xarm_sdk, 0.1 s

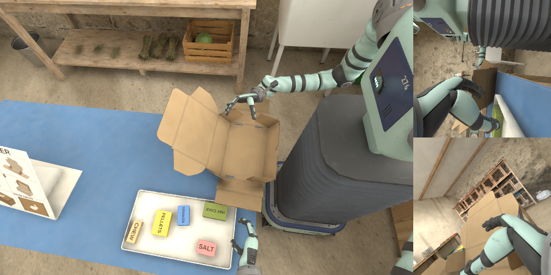R 428 -70 911, 8 100 -3, 99 -7 15, 81, tips 13 -11 103, 18 89 104, 3 90 105. L 404 338 856, 50 -52 -69, 34 85 -40, 55, tips 13 -6 105, 18 -73 105, 3 -73 105. Base. Camera 440 425 1616, 13 -47 -87, -99 -14 -7
right.set_servo_cartesian([428.1, -69.8, 910.7, 102.0, -81.4, 163.7])
right.set_gripper_position(850)
right.move_thumb(12.8, -10.7, 103.1)
right.move_index(17.9, 88.8, 104.0)
right.move_middle(3.2, 90.1, 105.5)
left.set_servo_cartesian([403.7, 337.7, 855.8, -150.2, 36.9, 177.2])
left.set_gripper_position(577)
left.move_thumb(12.8, -5.7, 104.6)
left.move_index(17.7, -73.0, 105.4)
left.move_middle(3.2, -73.1, 105.3)
base.move(0.0, 0.0, 0.0)

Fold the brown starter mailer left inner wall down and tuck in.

right.set_servo_cartesian([427.5, -72.5, 907.6, 107.5, -83.9, 158.3])
right.set_gripper_position(848)
right.move_thumb(12.9, -10.5, 103.3)
right.move_index(17.9, 89.5, 103.6)
left.set_servo_cartesian([403.8, 337.6, 855.8, -150.2, 36.9, 177.2])
left.set_gripper_position(580)
left.move_thumb(12.8, -6.0, 104.5)
left.move_index(17.7, -73.5, 105.4)
left.move_middle(3.2, -72.9, 105.3)
base.move(0.1, -0.2, 0.0)
